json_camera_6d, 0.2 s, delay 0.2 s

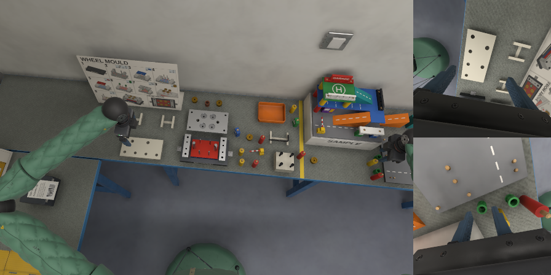R 792 79 1245, 0 35 94, -27 90 -34, 39. L -317 -24 1158, 0 35 94, 11 -93 35, 102. Base. Camera 1248, 0 -35 -94
{"right": {"position": [0.792, 0.079, 1.245], "rotation": [0.962, 0.256, -0.097, -0.274, 0.900, -0.339], "gripper": 0.039}, "left": {"position": [-0.317, -0.024, 1.158], "rotation": [-0.994, -0.099, 0.038, 0.106, -0.931, 0.350], "gripper": 0.102}, "base": [0.000, 0.000, 0.000]}

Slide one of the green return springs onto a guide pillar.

{"right": {"position": [0.792, 0.087, 1.266], "rotation": [0.962, 0.256, -0.097, -0.274, 0.901, -0.338], "gripper": 0.039}, "left": {"position": [-0.317, -0.024, 1.158], "rotation": [-0.994, -0.099, 0.038, 0.106, -0.931, 0.350], "gripper": 0.102}, "base": [0.000, 0.000, 0.000]}
